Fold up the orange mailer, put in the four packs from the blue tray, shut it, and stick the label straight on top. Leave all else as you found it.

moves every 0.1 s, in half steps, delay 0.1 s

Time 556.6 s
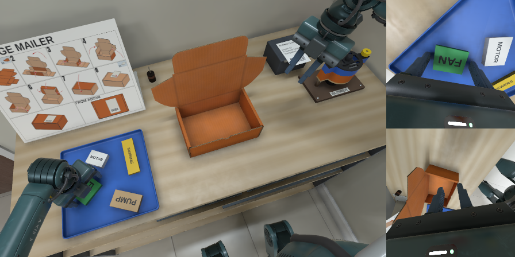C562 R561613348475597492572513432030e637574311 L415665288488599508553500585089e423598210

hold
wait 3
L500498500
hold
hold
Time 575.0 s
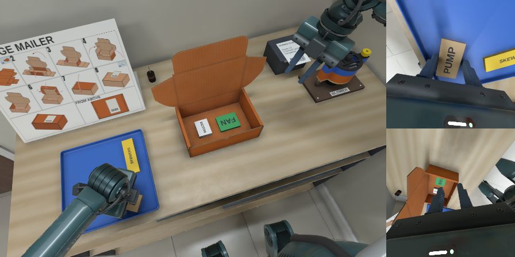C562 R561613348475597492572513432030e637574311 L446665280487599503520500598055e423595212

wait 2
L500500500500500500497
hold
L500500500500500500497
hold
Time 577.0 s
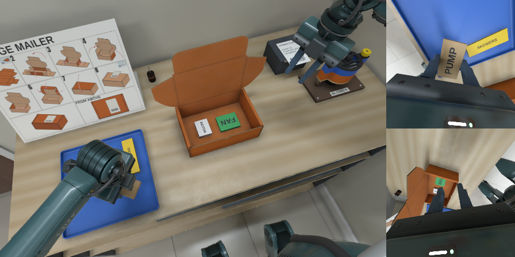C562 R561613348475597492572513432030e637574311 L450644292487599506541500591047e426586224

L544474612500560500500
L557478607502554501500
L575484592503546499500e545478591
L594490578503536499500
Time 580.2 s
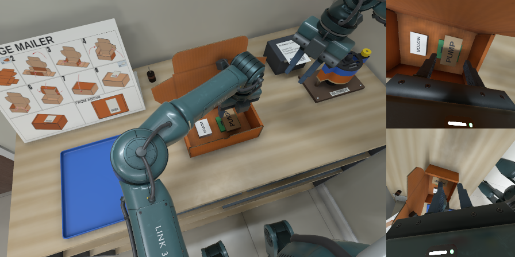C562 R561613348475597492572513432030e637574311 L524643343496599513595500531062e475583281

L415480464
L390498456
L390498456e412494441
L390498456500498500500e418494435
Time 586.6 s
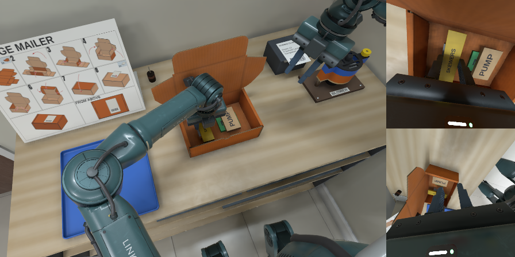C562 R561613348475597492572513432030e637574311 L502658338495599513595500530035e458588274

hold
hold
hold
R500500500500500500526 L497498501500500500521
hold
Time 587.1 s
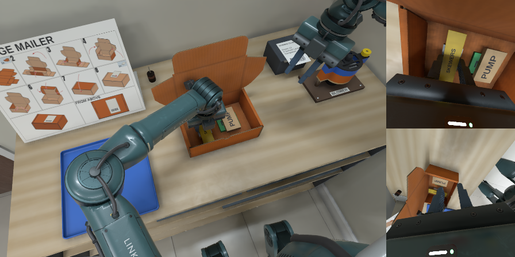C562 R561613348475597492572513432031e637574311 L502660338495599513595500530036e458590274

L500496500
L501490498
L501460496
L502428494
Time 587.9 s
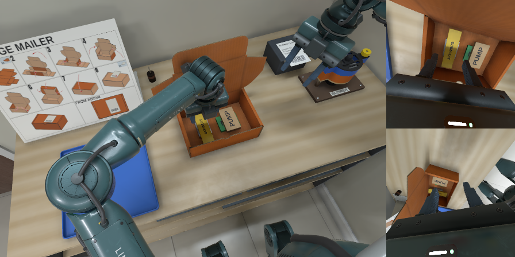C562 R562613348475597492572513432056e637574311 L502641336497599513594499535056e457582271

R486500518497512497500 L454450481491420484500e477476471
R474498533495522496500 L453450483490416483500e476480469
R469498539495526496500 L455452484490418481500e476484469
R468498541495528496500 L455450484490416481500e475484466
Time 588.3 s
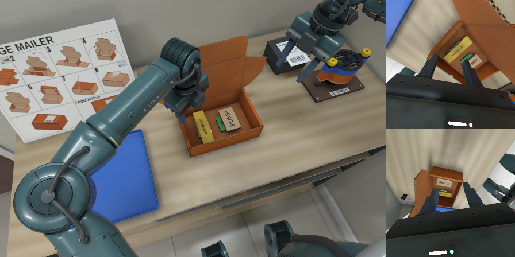C562 R557613353476597493563510423056e629573313 L491628332505600506552492585056e451576263

R468498541496528494500 L454450486490416481500e478486470
R468498541496528494500 L452450492490416483500e481486471
R469498539495526496500 L448450512490420483500e493488484
R469498539495526496500 L444450533491426484500
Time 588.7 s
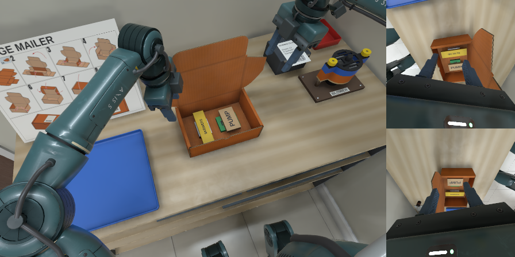C562 R551612361478597493548505413056e620572315 L482619330515599505499495600056e447574258

R473500536497524497500 L454466557493452491500
R477498532499520497500 L465480572497480497500
R483498526497516497500 L477490573500496500500
R490500515499510497500 L486494546
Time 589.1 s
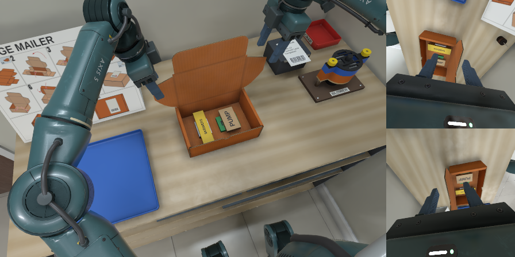C562 R546612369480598493532500405056e604574316 L472611344520598506469500595056e457574268

R494500504 L495500517
hold
R500498500
hold
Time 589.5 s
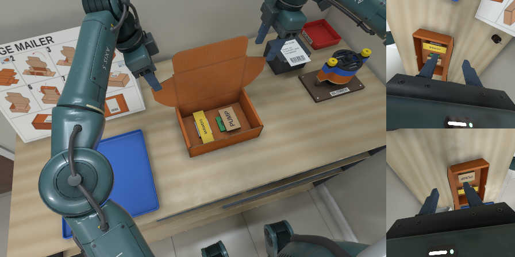C562 R545612370480598494531500405056e602574316 L472611346520598506470500595056e460575270

hold
R494522498500498500460 L506522500500500500460
R489544496500496500460 L513544501500502500460
R488548497500496500460 L512548503500502500460
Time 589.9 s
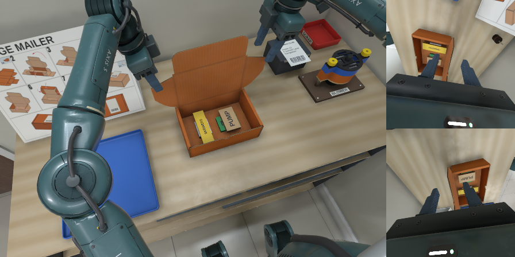C562 R544617369480598494532500405046e603576317 L473616346520598506470500595042e458577270

R492536499500498500460 L508536501500500500460
R496524499500500500463 L504524500500500500467
R498516499 L502516501
R498506499
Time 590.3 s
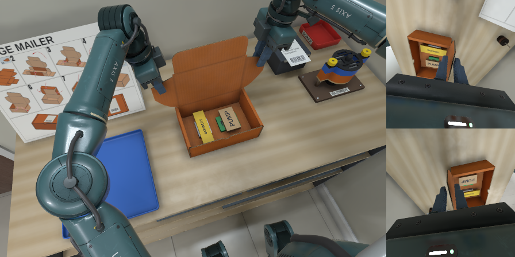C562 R543623369481598493533500406010e604578318 L474622347520598506471500596006e457579269

hold
R500500500
R500500500 L502500501
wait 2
R501500492500526500500e524486494 L505500493500476500500
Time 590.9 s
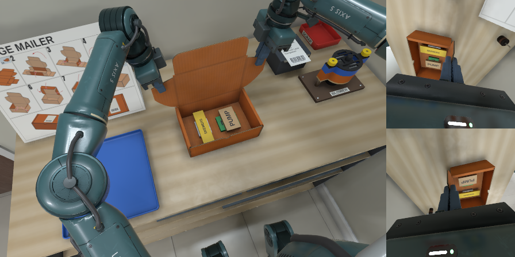C562 R543623369481598493533500406002e604578318 L474622347520598506470500596002e456579269

R502500484502554501500e542472493 L508500486500450500500
R501500475502572501500e548468489 L513500479500430500500
R498500471501580503500e540466486 L517500479498420499500e480466464
R495502470503586503500e533460481 L522502478502414501500
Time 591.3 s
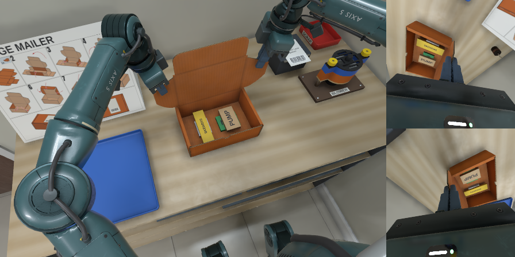C562 R543623365480598502493501400002e613572315 L476622344516598514436499577002e451574262

R492502467507588505500e522454477 L527502476506412500500
R489504468510588508500e511452472 L530504478509412499500
R487506469511588511500e497450469 L531506482512412498500
R484508470512586513500 L532506485514414497500
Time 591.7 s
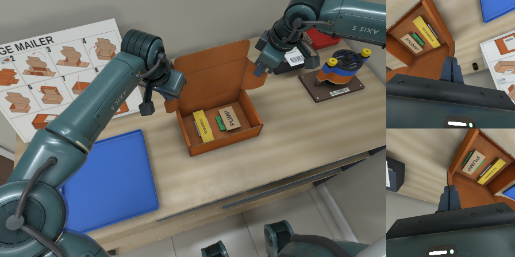C562 R541623358483596520434503425002e615562309 L481622339503596528403496523002e450565255

R485510473514580514500 L529508486517420496500
R486510475517572517500e483470478 L527510487519428495500
R490514477520562519500e489484489 L522512487523438496500e516478498
R500520474529538518500e507490494 L516518481532462502500e496492490
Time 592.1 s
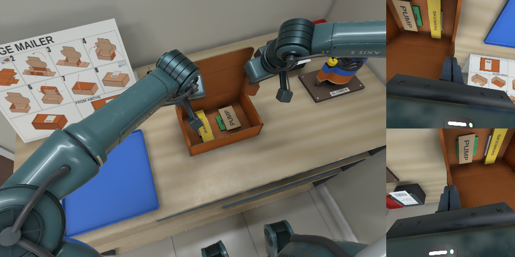C562 R538625352488592538404499472002e612555305 L488624336487591540405500468002e456557253

R509528471539514516500e520498497 L510526470538484509500e477508482
R514536469548502515500e522512509 L508534464544496513500e467526487
R516540470552498514500e505520515 L504540467549502517500e471536502
R516544476551494512500e491536527 L501542470546506520500e474550517
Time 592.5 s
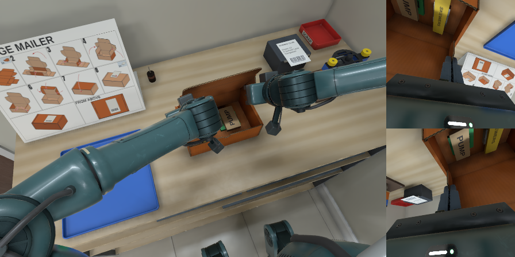C562 R539631346482574565402494479002e615556306 L491630330477573564409506460002e450561251

R516542481551490507500e478548534 L500542474542510523500e479560530
R513538488546488503500e468546530 L497538481535512525500e491552533
R512530492537488500500e463536522 L494530487528512522500e502538529
R508518497522494500500 L497518492516506513500
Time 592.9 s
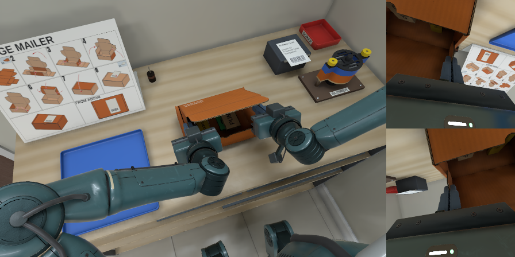C562 R541639342473546585405500470002e609565312 L491638325473545585405500470002e448571258

hold
hold
hold
R502502501500500500530
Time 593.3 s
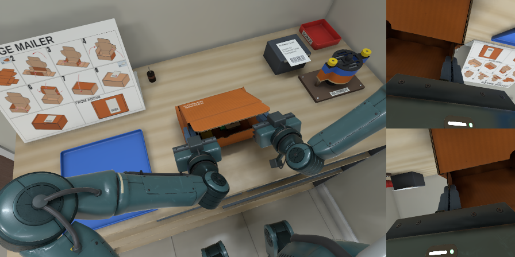C562 R541640341472541587405502468002e608566312 L491639325473540588404498471002e449573259

hold
R503498499
R504496495497498503500
R509492478474494516500
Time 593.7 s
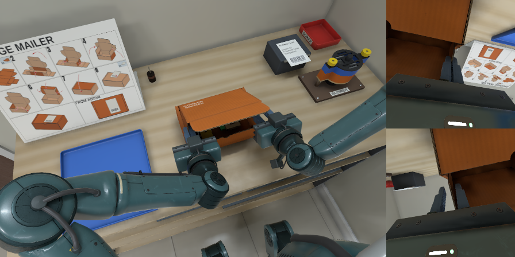C562 R542640341471541587405502468027e608566312 L491639325473541587404498471002e448573259

R512488460449490531500e630510492
R514482454437486539500e671546486 L500500500
R516480459434484541500e671556471 L500500500500500500500
R517478472437484539500e644552456
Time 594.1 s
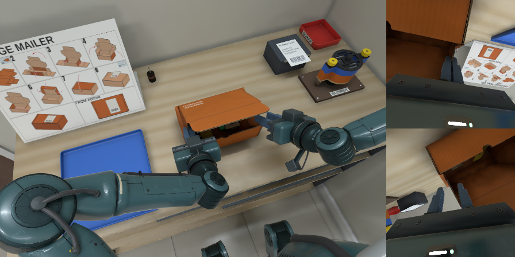C562 R545637332450562561413463467032e641572309 L491640325473541587404498471002e448573259

R517474483437486539500e619550450
R517476494443488535500e587540455
R513476501452488533500e561540466
R510480502457490528500e547554480
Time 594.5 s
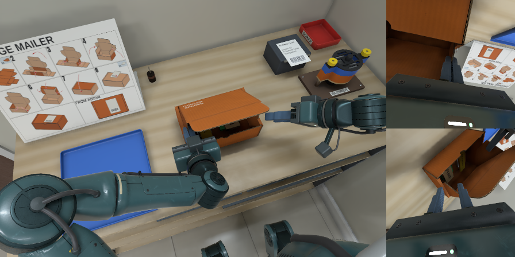C562 R549633330430565532429433480032e658580301 L491640325473541587404498471002e448573259

R514480501455490527500e540574486
R515478500454488529500e532582489
R513476499451488532500e517572494
R511476500443486535500
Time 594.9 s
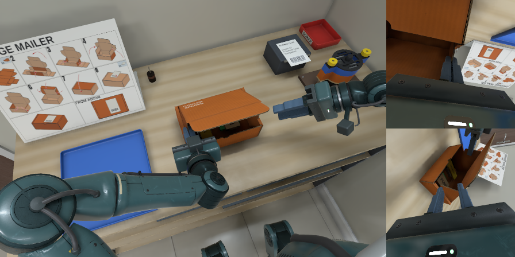C562 R552628330414551502449414504032e667597297 L491639325473541587404498471002e448573259

R506472500437484539500
R498470499434484541500
R488472497437486539500
R471476493445488536500
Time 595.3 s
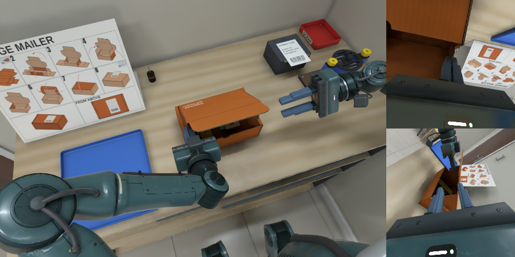C562 R552622330405518475473413541032e665607299 L491640325473541587404498471002e448573259

R457482489459490527500
R445490482477494515500
R449498482
R470500488
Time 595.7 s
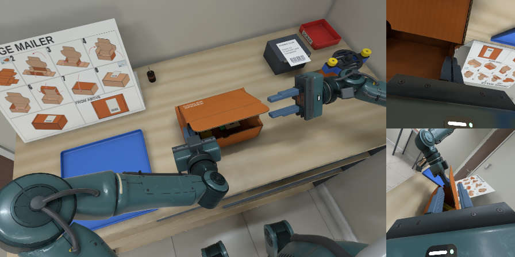C562 R543619328405500469482419556032e659612304 L491640325473541587404498471002e448573259

hold
hold
R500500504500500500468 L500500500500500500540
R500500506 L501500498500500500540
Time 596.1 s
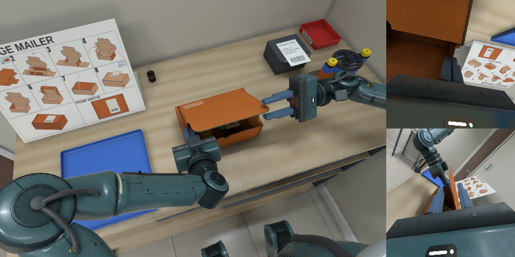C562 R541619327405500469482419556032e657613305 L491640325473541587404498471004e448573259

L501498498500500500540
L500496494497504503540
L500482485483522515540e462498450
L497468475466542525540e432502406
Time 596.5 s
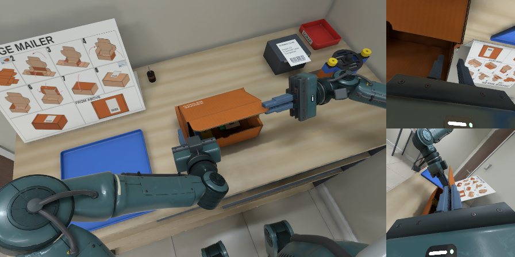C562 R541619328405499469482419556002e657613306 L491638323476544586403492477040e445572255

L491462473459552533540e440486390
L488462476456554534540
L484466485459552533540
L479468494462550530537
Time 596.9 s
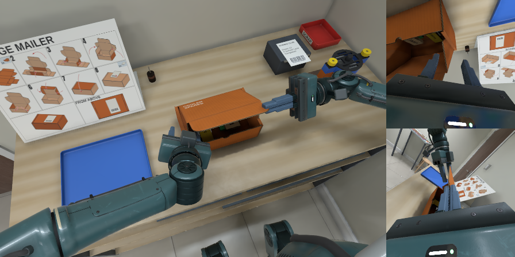C562 R541619328405499469483419556002e657613306 L488630318493566575408468520060e438565234

L474474507462546530500
L471478519463544528500e510484502
L470482531462546530500e496520531
L466488547460550531500e497538561
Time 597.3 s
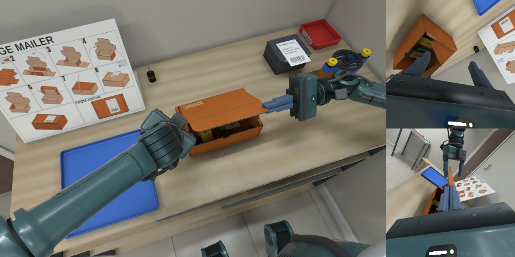C562 R541619328405499469483419556002e657613306 L482625322499583556429460558088e439562233

L469496567460550531500e521528588
L476504592465544527500e548514605
L487508607471536523500
L502512608477530519500
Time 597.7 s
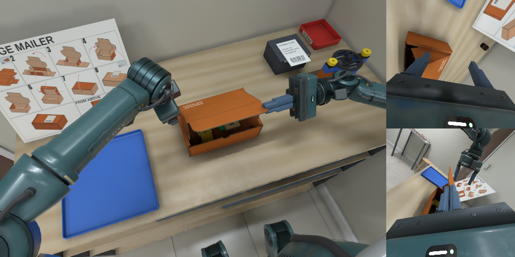C562 R541619328405499469483419556002e657613306 L477625340495594533459468586088e448567254

L525516598483524515500
L561520578
L583526561
L580538547501500503500
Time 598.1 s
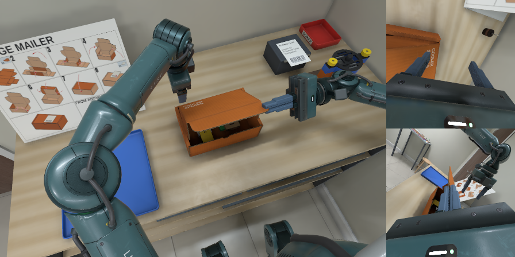C562 R541619328405499469483419556002e657613306 L489629357493596526471473592088e466573273

L558550534
L527556517
L506550507
L498528499
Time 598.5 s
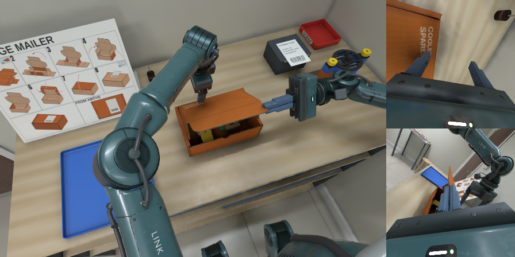C562 R541619328405499469483419556002e657613306 L496639361492596526471473592088e473578278

L498518499
hold
hold
hold
hold
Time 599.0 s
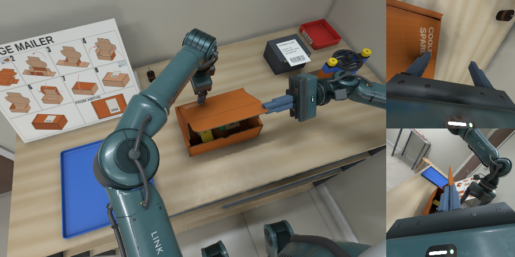C562 R541619328405499469482419556002e657613306 L496639361492596525471474592088e473579279

hold
R499498504
hold
R499500502
hold
R499502502503502499500
R500504500510502502500 L499514502
R501510496523500507500 L499512502
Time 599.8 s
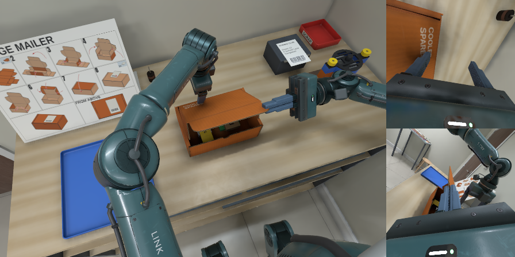C562 R541619328405499469483418555002e657614306 L496639361492596525471474592088e473579279

R502518494548500515500
R503528493571500522500e506522491
R501538496590500529500e500526494
R500542500601502534500
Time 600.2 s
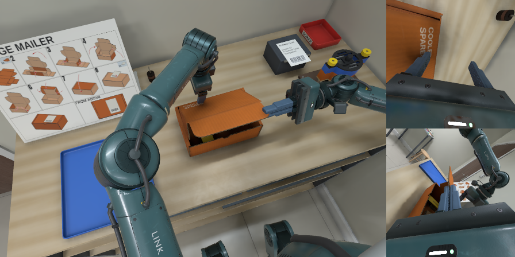C562 R542624326405500469494402519002e658618304 L496639361492596525471473592088e473579279

R496544509606502536500
R493542519610502537500
R490538526606502536500
R489530528596502534500
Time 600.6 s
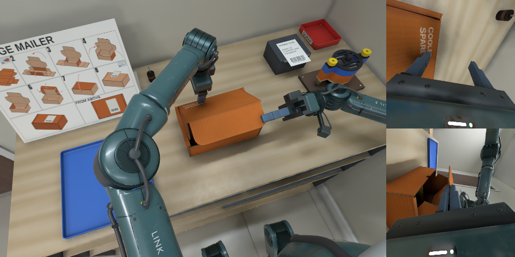C562 R541633328405500469518418445002e655629303 L496639362492596525471473592088e473579279

R493516519558502521500
R496502505511502504500
R502486490462502487500
R506476479426502475500e522462500
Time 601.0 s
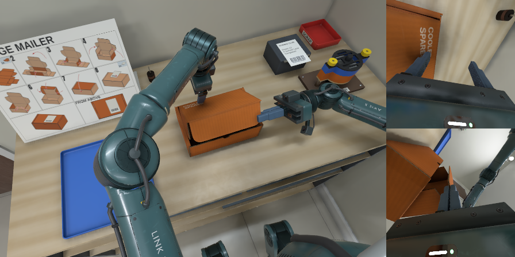C562 R541636330405500469524439425002e654630303 L496639362492596525471473592088e473579279

R506470479414502472500e521456502 L498506499
R504470484419500472500 L498496499
R503480493445500480500 L511464483498500499500
L529424460493500497500e504450480
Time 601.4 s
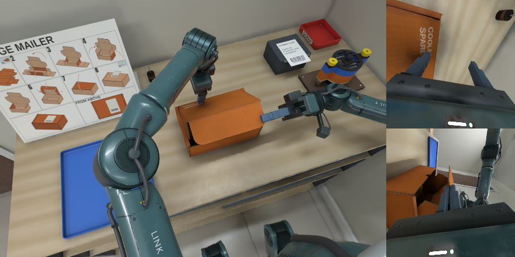C562 R541629327405500469509404472002e657623303 L497638361492596525471474592088e473577278

L545412436484500496500e508442475
R500504500500500500500 L555432421477500493500e506454479
L558462413471500491500
L557488411468500489500
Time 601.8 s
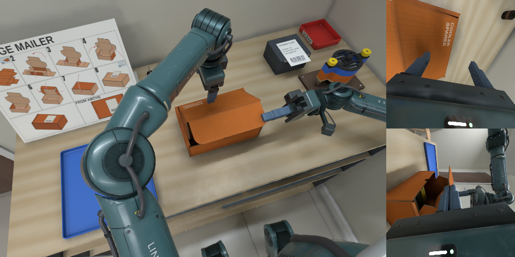C562 R542629326405500469508403477002e657623303 L507622347496599513470487594088e474567273

L551520415466500489500
L542542426466500489500
L527536453475500492500
L510516480
